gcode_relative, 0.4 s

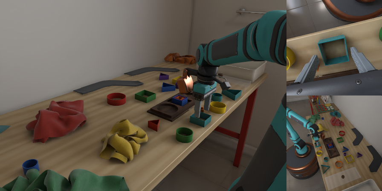R 202 -332 51, 0 0 -100, 34 94 0, 73. Camera 161 527 462, 29 -87 -39, -94 -33 3

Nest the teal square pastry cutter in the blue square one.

G91 G1 X-0.4 Y-0.8 Z-18.5 A0.0 B0.2 C0.0 S67.3
